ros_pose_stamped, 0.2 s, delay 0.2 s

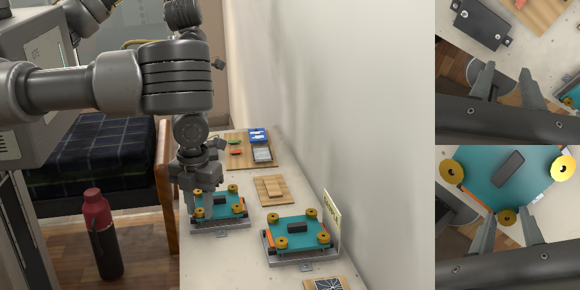R 432 -134 56, 0 0 -100, 87 -49 0, 34. L 441 179 152, 0 0 -100, 42 -91 0, 36. Camera 491 -902 592, -1 90 -44, 100 -3 -8
right_pose: {position: {x: 0.4315, y: -0.1342, z: 0.0560}, orientation: {x: -0.864, y: -0.503, z: 0.000, w: 0.001}}
right_gripper: {position: 0.0341}
left_pose: {position: {x: 0.4408, y: 0.1793, z: 0.1523}, orientation: {x: 0.977, y: 0.214, z: 0.002, w: 0.002}}
left_gripper: {position: 0.0360}

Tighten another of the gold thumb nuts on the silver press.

right_pose: {position: {x: 0.4320, y: -0.1340, z: 0.0707}, orientation: {x: -0.785, y: -0.620, z: 0.001, w: 0.001}}
right_gripper: {position: 0.0331}
left_pose: {position: {x: 0.4408, y: 0.1796, z: 0.1522}, orientation: {x: 0.977, y: 0.214, z: 0.002, w: 0.002}}
